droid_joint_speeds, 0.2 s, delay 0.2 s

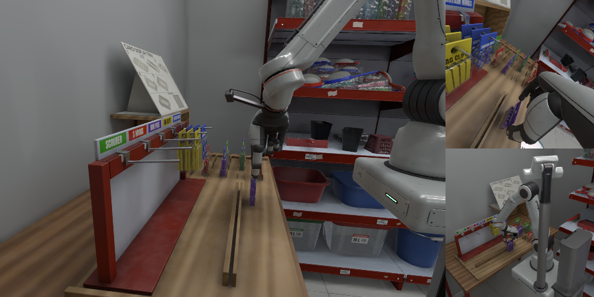R joints -9 12 131 -66 62 120, 484 -70 132, 6 -1 -100, 0 -100 1, 48, tips 21 19 177, 21 115 178, 9 62 105, -14 57 94, -30 56 85. Torso joints 588. Base. Camera 518 644 356, 9 -97 -24, -99 -10 4

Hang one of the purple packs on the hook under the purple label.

[0.00, 0.00, 0.00, 0.00, 0.00, 0.00, 0.68, 0.000, 0.019, 0.000, 0.000, -0.023, 0.000, 0.000, 0.000, 0.000, 0.000, 0.000, 0.000, 0.000, 0.000, 0.000, 0.000, 0.000, 0.000, 0.00]
